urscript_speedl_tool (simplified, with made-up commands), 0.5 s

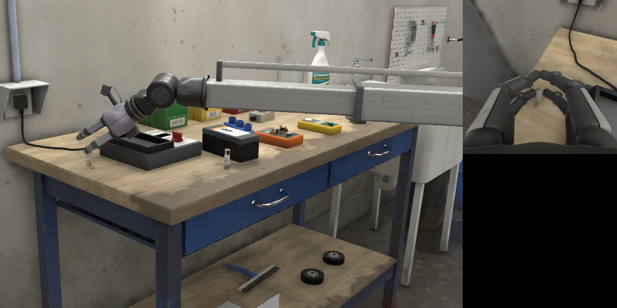R -344 389 1367, -79 58 18, 23 0 97, 0, tips 18 -6 146, 18 6 146, -18 12 146, -18 -14 147. Camera 453, 1 29 96, 100 -3 0

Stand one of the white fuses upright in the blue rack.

speedl(in_tool([0.065, 0.068, -0.090, -0.04, 0.46, 0.02]), a=5)
rq_move(255)
set_thumb([0.000, 0.000, 0.000])
set_index([0.000, 0.000, 0.000])
set_middle([0.000, 0.000, 0.000])
set_ring([0.000, 0.000, 0.000])
